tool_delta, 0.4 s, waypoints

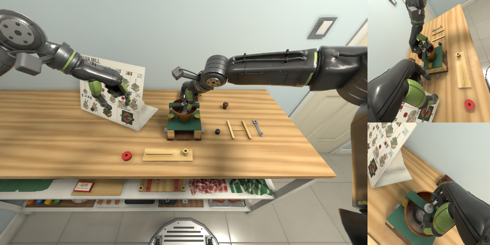R 2 339 431, -24 97 -5, -25 -1 97, 19, tips 17 23 106, 17 71 108, 6 44 74, -10 39 65, -22 39 59. L -210 253 327, 1 100 0, -90 0 -43, 23, tips 15 -20 125, 15 -74 126, 6 -43 75, -10 -40 66, -21 -39 59. Base. Head 0 46. Camera 497, 0 72 70, 100 0 0

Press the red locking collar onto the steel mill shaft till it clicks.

R500500500500500500501t500500500i500500500m500500500r500500500l500500500 L500500500500500500573t500532499i507468498m501440550r500500500l501500499 B500500500 E504499
